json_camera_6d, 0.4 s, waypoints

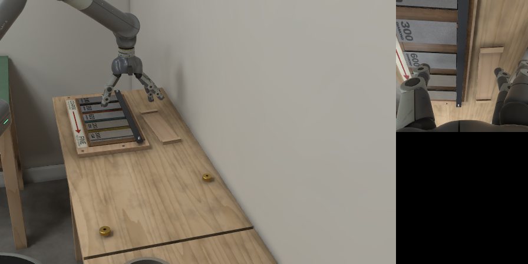R -264 -124 1943, -4 88 47, 95 -11 29, 152, tips 0 -88 178, 30 121 160, 0 89 179, -30 121 160. Base. Camera 911, 4 -88 -47
{"arm": {"position": [-0.264, -0.124, 1.943], "rotation": [-0.310, -0.462, 0.831, 0.950, -0.114, 0.292], "gripper": 0.152, "thumb": [0.000, -0.088, 0.178], "index": [0.030, 0.121, 0.160], "middle": [0.000, 0.089, 0.179], "ring": [-0.030, 0.121, 0.160]}, "base": [0.000, 0.000, 0.000]}

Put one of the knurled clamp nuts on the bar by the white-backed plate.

{"arm": {"position": [-0.263, -0.130, 1.938], "rotation": [-0.310, -0.462, 0.831, 0.950, -0.113, 0.292], "gripper": 0.139, "thumb": [0.000, -0.079, 0.176], "index": [0.030, 0.124, 0.157], "middle": [0.000, 0.078, 0.178], "ring": [-0.030, 0.125, 0.157]}, "base": [0.000, 0.000, 0.000]}
